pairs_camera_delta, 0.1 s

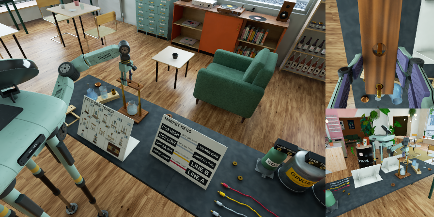R -249 -197 1267, -5 72 69, -52 57 -63, 57. Base. Camera 1073, 5 -72 -69

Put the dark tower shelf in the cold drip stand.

position x=-1 y=+21 z=+20 rotation rx=-0.1 ry=+0.1 rz=+0.1 grip=-9
